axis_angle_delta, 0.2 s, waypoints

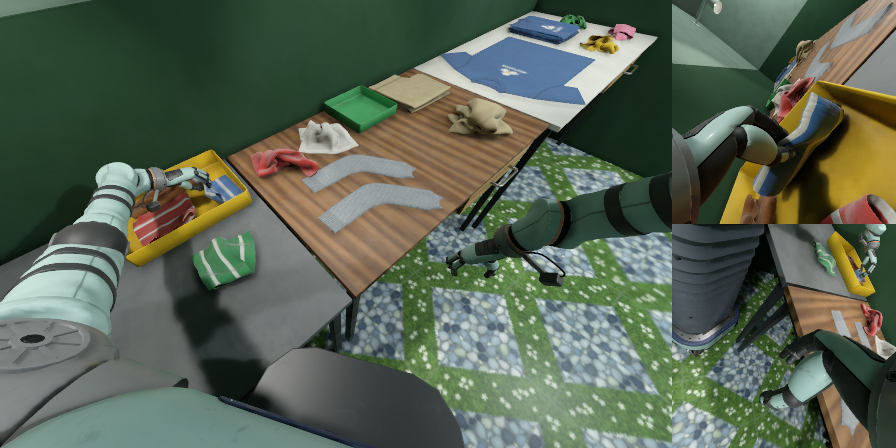R 423 -209 853, 0 -24 -97, 2 97 -24, 53, tips 13 7 104, 18 72 106, 3 72 105. L 538 560 839, 34 -17 -93, -76 53 -38, 1, tips 11 -36 104, 17 -49 104, 4 -49 106. Base. Head 14 49. Camera 121 21 1382, 56 16 -81, 25 -97 -2

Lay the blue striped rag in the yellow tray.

right position: 0.0 0.0 0.0; rotation: 0.72 -0.69 -0.04 0.1; gripper: 5.3; thumb: 0.0 0.0 0.0; index: 0.0 0.1 0.0; middle: 0.0 0.0 0.0
left position: -0.5 0.3 -0.8; rotation: 0.49 0.87 -0.02 1.8; gripper: 0.0; thumb: 0.4 -1.7 -0.7; index: 0.0 0.8 -0.3; middle: 0.0 0.7 -0.3
base: 0.0 0.0 0.0
head: -0.1 0.0
